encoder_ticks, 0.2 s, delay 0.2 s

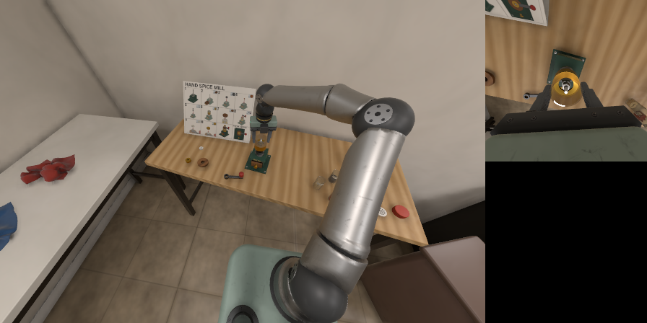R joints 23 48 63 90 -45 70 -142, 575 160 161, 0 0 -100, 18 -98 0, 58. Torso joints 550. Base. Head 9 51. Camera 7 162 696, 62 9 -78, 15 -99 0
2308,2598,2769,3073,1532,2850,435,58,550,0,0,2048,2147,2632

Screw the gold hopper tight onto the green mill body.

2304,2626,2753,3095,1501,2814,455,48,550,0,0,2048,2147,2632
